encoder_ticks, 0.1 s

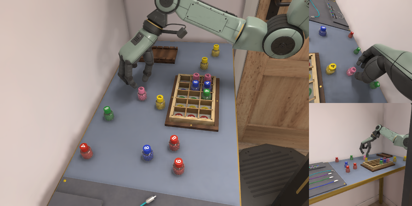R joints -60 18 93 29 -82 -44, 264 553 77, -2 6 -100, -30 95 7, 25, tips 19 34 149, 31 78 150, 8 78 150, -13 49 80. Torso joints 634. Base. Camera -350 592 574, 70 -9 -71, -21 -97 -8
1364,2250,3107,2381,1119,1544,25,19,34,149,31,78,150,8,78,150,-13,49,80,634,0,0,2048

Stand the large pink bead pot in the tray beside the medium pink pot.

1362,2246,3108,2380,1122,1544,25,19,34,149,31,78,150,8,78,150,-13,49,80,634,0,0,2048
